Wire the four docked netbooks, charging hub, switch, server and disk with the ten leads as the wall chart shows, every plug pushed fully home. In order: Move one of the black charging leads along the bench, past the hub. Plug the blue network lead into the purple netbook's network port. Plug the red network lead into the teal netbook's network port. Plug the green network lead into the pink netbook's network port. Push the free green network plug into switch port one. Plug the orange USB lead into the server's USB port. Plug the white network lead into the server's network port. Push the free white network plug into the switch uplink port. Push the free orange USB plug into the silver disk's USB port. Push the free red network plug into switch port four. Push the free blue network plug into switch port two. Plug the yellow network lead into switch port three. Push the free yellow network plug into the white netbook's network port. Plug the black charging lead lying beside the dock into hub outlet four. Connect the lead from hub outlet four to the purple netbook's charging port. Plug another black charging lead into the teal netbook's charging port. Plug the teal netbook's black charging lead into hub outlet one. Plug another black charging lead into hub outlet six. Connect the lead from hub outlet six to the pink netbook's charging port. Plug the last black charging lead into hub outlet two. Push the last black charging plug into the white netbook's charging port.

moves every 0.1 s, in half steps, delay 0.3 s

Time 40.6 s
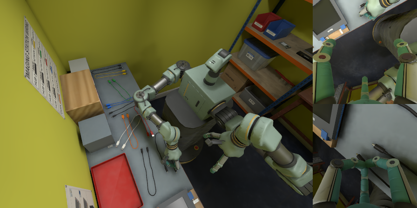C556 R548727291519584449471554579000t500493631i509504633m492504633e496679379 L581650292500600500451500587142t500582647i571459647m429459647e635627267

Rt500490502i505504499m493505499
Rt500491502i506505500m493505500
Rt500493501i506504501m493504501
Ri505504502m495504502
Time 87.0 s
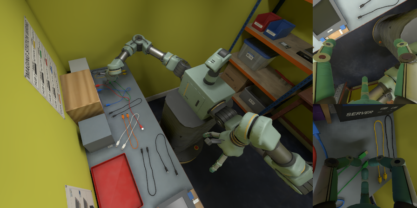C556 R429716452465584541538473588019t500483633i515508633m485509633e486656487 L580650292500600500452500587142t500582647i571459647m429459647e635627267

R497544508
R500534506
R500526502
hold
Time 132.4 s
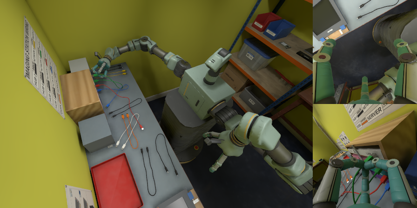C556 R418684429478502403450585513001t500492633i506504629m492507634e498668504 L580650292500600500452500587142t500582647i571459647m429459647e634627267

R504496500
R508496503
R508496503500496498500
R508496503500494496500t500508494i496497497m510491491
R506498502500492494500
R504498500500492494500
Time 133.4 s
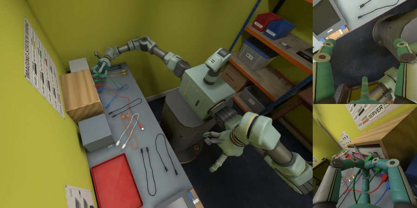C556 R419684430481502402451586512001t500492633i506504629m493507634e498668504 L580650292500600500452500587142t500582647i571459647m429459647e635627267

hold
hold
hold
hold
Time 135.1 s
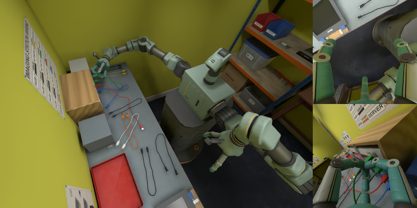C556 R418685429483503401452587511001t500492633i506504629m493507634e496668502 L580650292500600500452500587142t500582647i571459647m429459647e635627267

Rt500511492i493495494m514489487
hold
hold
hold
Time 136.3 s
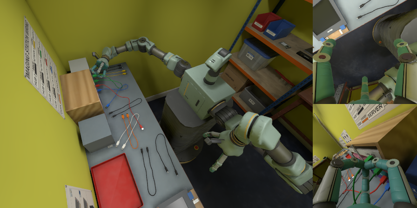C556 R417685429483504401452587511001t500492633i506504629m493507634e494668500 L580650292500600500452500587142t500582647i571459647m429459647e634627267

R500494494545500521500i501500501m506495495
R500494494545500521500i501500502m505495496
R500494494547500521500t500505497
R500494494547500521500
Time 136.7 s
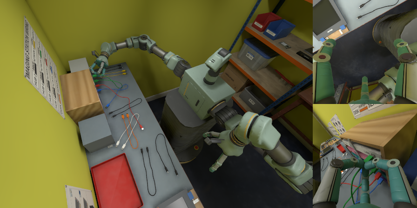C556 R417685429482526405442575532002t500491634i506504629m492506634e496664502 L580650292500600500452500587142t500582647i571459647m429459647e634627267

R500494494547500521500i502500502
R500494494544500523500t500505497
R500494494544500523500e500474494
R500494494544500523500m506496495
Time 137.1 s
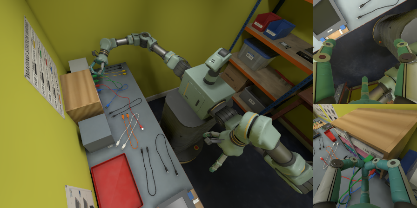C556 R417685429478546414434558548002t500491634i506505628m491506635e497659502 L580650292500600500452500587142t500582647i571459647m429459647e634627267

R500496494547500521500i502499503
R500496494547500521500t500504497
R500496496547500521500e495476486
R500498496545500521500
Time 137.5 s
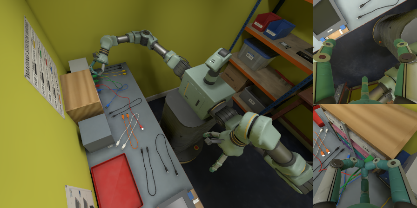C556 R417685428472561426429539559003t500491634i506505628m490506636e497654502 L580650292500600500452500587142t500582647i571459647m429459647e634627267

R500498496545500521500
R500498496545500521500e489476479
R500498496545500521500
R500500496545500521500
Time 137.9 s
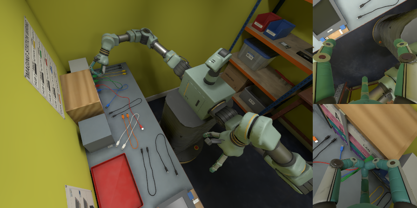C556 R417685428463575445425512566003t500491633i506505630m490506635e497650500 L580650292500600500452500587142t500582647i571459647m429459647e634627267

R498498496544500523500e488474473
R498498496544500523500
R500498498543500521500e486478471
R500498498531500516500
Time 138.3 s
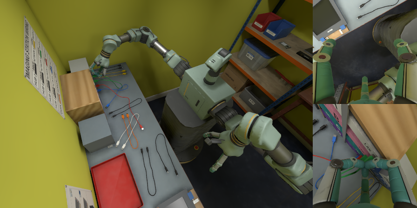C556 R417685428454581464425487565003t500491633i507504631m491506635e496646497 L580650292500600500452500587142t500582647i571459647m429459647e634627267

hold
R498498500508502505500
hold
hold
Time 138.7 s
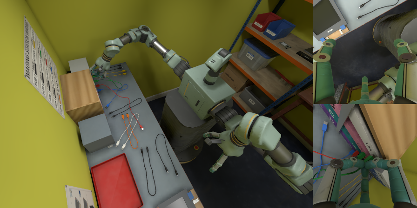C556 R417685428445582482428466560003t500491634i507504630m491505634e494643493 L580650292500600500452500587142t500582647i571459647m429459647e634627267

hold
Rt500507496i499499499m509495494
Rt500510494i495496496m513493491
R500498500t500512491i492495493m516491487
R504496502t500512492
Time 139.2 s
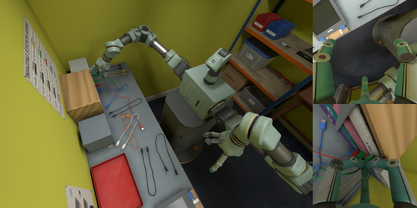C556 R417685428445582484429464560003t500491634i507504630m491505634e494642493 L580650292500600500452500587142t500582647i571459647m429459647e634627267

R508496505
R514496507
R519496509t500510493i495496495m513490489
R523496510t500509494i495496496m511491490
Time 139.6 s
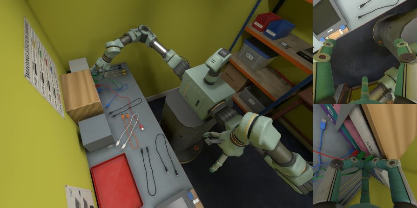C556 R417685429445582484429464560001t500492633i505504630m492506634e494642493 L580650292500600500452500587142t500582647i571459647m429459647e634627267

R525496510t500509493i494495495m512490489e505516514
R519496509t500508494i496497497m511491491e501518510
hold
hold
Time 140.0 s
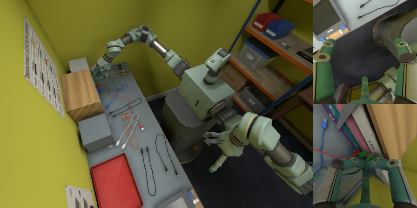C556 R419685429444582484429463560000t500493633i506504630m493507634e495643495 L580650292500600500452500587142t500582647i571459647m429459647e635627267

R504498502
hold
hold
hold
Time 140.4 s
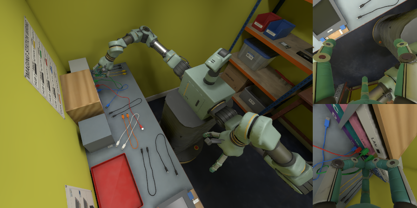C556 R421685431444581484429463560000t500493633i506504630m493507634e496645497 L580650292500600500452500587142t500582647i571459647m429459647e635627267

hold
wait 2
R525478512
R544466527
R548484556498500498500
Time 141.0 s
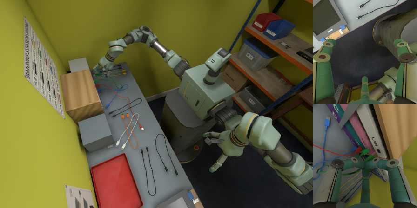C556 R422685431444582484429463560000t500493634i506504630m493507634e496645497 L580650292500600500452500587142t500582647i571459647m429459647e635627267

R534520579498500494500
R506564585497502492500
R480592577497502490500
R462602559497502492500
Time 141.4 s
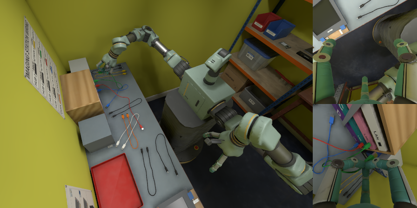C556 R427682436445582483429464560000t500493634i506504630m493507634e499646501 L580650292500600500452500587142t500582647i571459647m429459647e635627267

R453596543499502492500
R450580522
R451564507
R458546495t500509494i494496496m512490490
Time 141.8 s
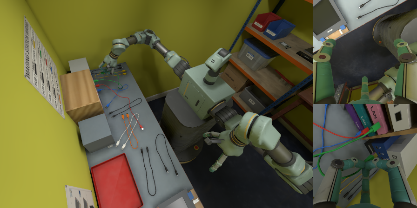C556 R424697448449584482427469561000t500493634i506504630m493507634e503656508 L580650292500600500452500587142t500582647i571459647m429459647e635627267

R469532492i495496496m511491490
R480518493t500508494m511491491
R492506495
hold
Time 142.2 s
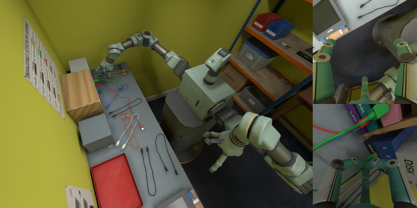C556 R416708449451585483427470562000t500493634i506504630m493507634e500658505 L580650292500600500452500587142t500582647i571459647m429459647e635627267

hold
hold
hold
hold
hold
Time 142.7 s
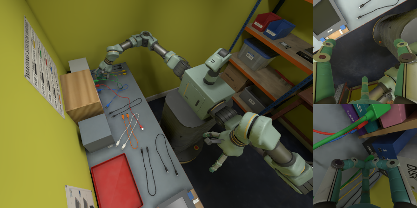C556 R414710448450585483427470562000t500493634i506504630m493507634e498657503 L580650292500600500452500587142t500582647i571459647m429459647e635627267

hold
R500494496494498502500
R496490494490496501500
R492488493488496501500
R493488491490496501500
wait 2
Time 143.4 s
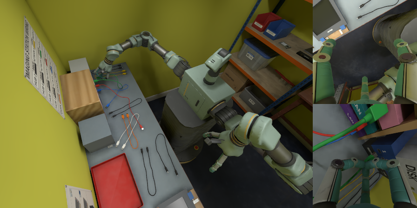C556 R414709448450584479427472562000t500493634i506504630m493507634e498658504 L580650292500600500452500587142t500582647i571459647m429459647e635627267

hold
hold
hold
hold
hold
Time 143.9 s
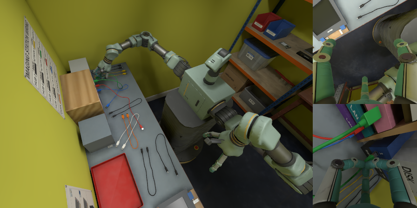C556 R413708447450583476426474562000t500493634i506504630m493507634e498658504 L580650292500600500452500587142t500582647i571459647m429459647e635627267

R500498500
R496498498502502498500
R494498498
R494500498
R496502502
R496502502
R498502502
R498502502
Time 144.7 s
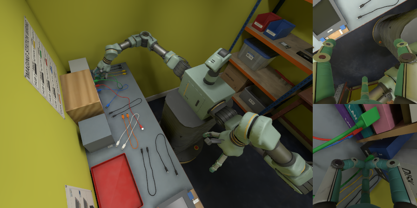C556 R412709446451584477426474562000t500493634i506504630m493507634e497657502 L580650292500600500452500587142t500582647i571459647m429459647e635627267

R498500502
R496498500
R496494496500500502500
R496494494498500504500t500510493i494496495m512490489
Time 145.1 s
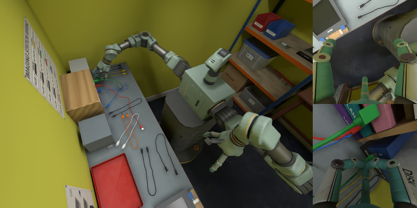C556 R411709447451584477426474562000t500493634i506504630m493507634e497658502 L580650292500600500452500587142t500582647i571459647m429459647e635627267

R494492494498500506500t500511492i493495494m513490488
R492494493495500508500i492495493m514489487
R490494493497500508500
R502496498500500500500
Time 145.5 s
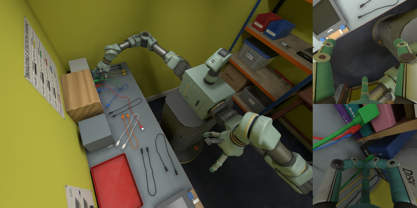C556 R411710447451584477426474562000t500493634i506504630m493507634e497658502 L580650292500600500452500587142t500582647i571459647m429459647e634627267

hold
hold
hold
hold
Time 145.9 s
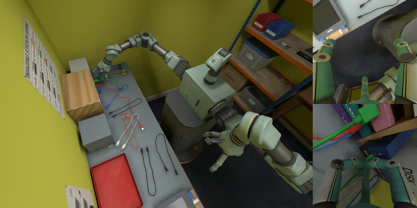C556 R411710447449582476427473563000t500493633i506504630m493507634e497658503 L580650293500600500452500588142t500582647i571459647m429459647e634627267

hold
R500494498500498502500
hold
hold
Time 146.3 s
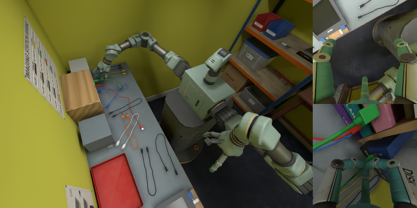C556 R411710447450583476427474563000t500493633i506504630m493507634e497658502 L580650292500600500452500587142t500582647i571459647m429459647e634627267

hold
R504494500
R508494501
R508496503502502498500
R506498502502504496500t500509494i495497497m511491491
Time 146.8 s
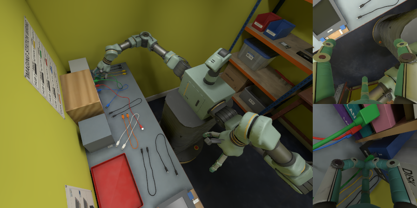C556 R411709447450583476426473562000t500493633i506504630m493507634e497658503 L580650292500600500452500587142t500582647i571459647m429459647e634627267

R504498502502504496500
hold
R502498502502502498500
hold
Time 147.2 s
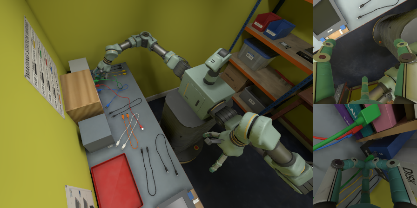C556 R412709447450584477427474563000t500493634i506504630m493507634e498658503 L580650292500600500452500587142t500582647i571459647m429459647e635627267

R502496500
hold
hold
hold
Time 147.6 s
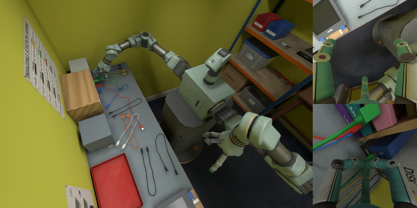C556 R412710447451584478427474563000t500493634i506504630m493507634e497658502 L580650292500600500452500587142t500582647i571459647m429459647e635627267

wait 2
R502496500498498502500
R502496498496496506500
hold
R500500500
R498500500
R498500500
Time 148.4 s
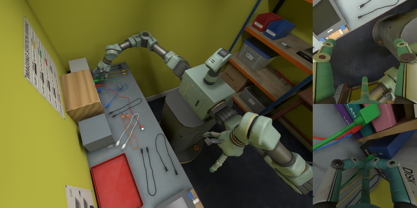C556 R411709447450583477427474563000t500493634i506504630m493507634e497658503 L580650292500600500452500587142t500582647i571459647m429459647e635627267

hold
R500498500
R500498500
R498496498
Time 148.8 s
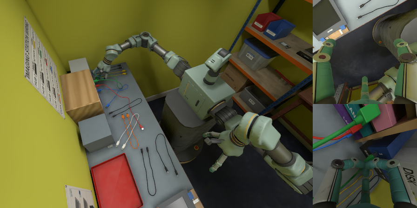C556 R411710447449583476427473563000t500493634i506504630m493507634e498659503 L580650292500600500452500587142t500582647i571459647m429459647e635627267

R496496498500500502500
R496494496498500504500
R496494496498500506500
R494494496498500506500t500510493i494496495m512490489
R494494496498500506500t500511492i493495494m514490488
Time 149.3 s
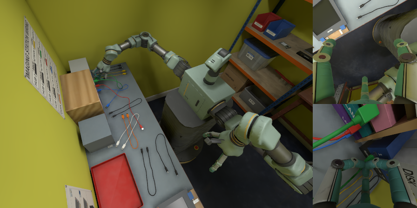C556 R410710447449583476427473563000t500493634i506504630m493507634e497659503 L580650292500600500452500587142t500582647i571459647m429459647e635627267

Ri491494493m515489487
hold
hold
hold
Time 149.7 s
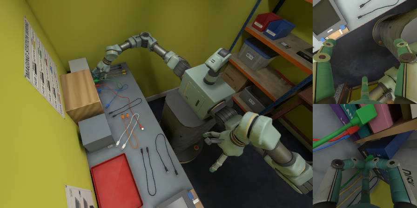C556 R409710446447581475428472563000t500493634i506504630m493507634e498659503 L580650292500600500452500587142t500582647i571459647m429459647e634627267

R498496498
R494494496498498506500
R490494495
R488494493
R486494493500500504500
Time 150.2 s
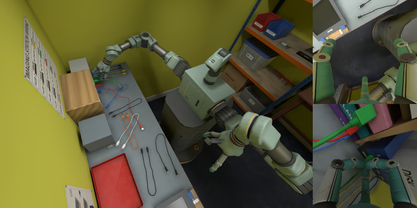C556 R409710446447581475428472563000t500493634i506504631m493507634e498659503 L580650292500600500452500587142t500582647i571459647m429459647e634627267

R485494491
R483492489
R481494489
R483494491
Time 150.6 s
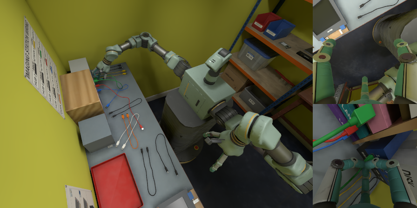C556 R409710446446580474428472563000t500492634i506504631m493506634e497659503 L580650292500600500452500588142t500582647i571459647m429459647e634627267

R481494491
R479494490
hold
hold
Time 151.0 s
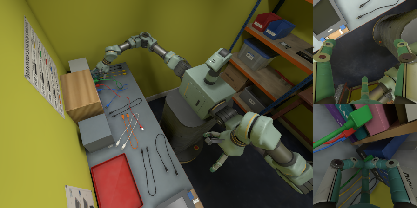C556 R408710446446580474428472563000t500492634i506503630m493506634e496659502 L581650292500600500452500588142t500582647i571459647m429459647e634627267

hold
R490494493i492496493
R500494498t500508494i496498496m510493491
Rt500499497i503502500m500499496
R502490498t500493499i508505502m493503498
R514470503500500502500t500492500i509506503m493504499
